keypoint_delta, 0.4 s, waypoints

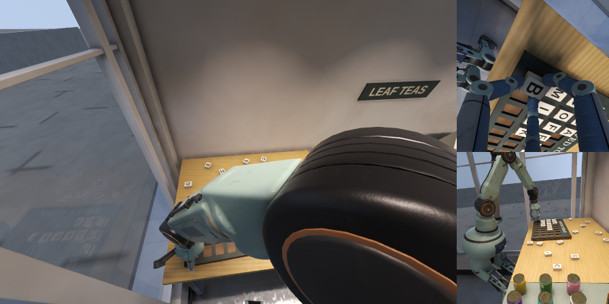R -123 612 168, -6 100 5, -15 -6 99, 31, tips 0 -23 146, 21 12 146, -20 12 146. Base. Camera 671, 0 66 75, 100 0 0

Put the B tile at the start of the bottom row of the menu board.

R501518502500498514504500485t500507497i490496496m511496495 B500500500
